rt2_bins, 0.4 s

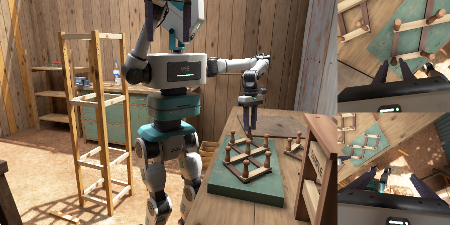R 405 -241 544, 0 0 -100, 0 -100 0, 128. L 358 259 115, 9 -1 -100, 1 -100 1, 40. Base. Camera 1126 -659 515, -83 48 -27, 50 87 -1

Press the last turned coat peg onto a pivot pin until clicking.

0 128 128 128 128 128 128 0 115 128 205 128 128 128 176 128 128 128
